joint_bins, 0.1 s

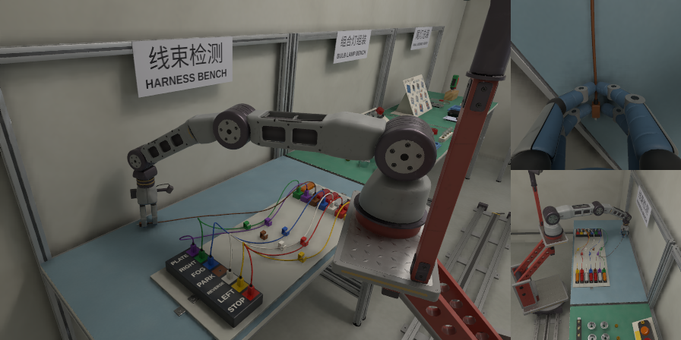R joints 0 87 35 1 58 -132, 948 0 816, 2 2 -100, -66 75 1, 0, tips 19 -7 148, 18 8 148, -18 16 146, -18 -15 147. Torso joints 566. Base. Camera 236 792 1527, 33 -84 -44, -93 -38 3

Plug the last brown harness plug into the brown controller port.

128 128 128 128 128 128 0 128 138 121 128 113 117 128 109 119 128 148 119 128 128 128 128
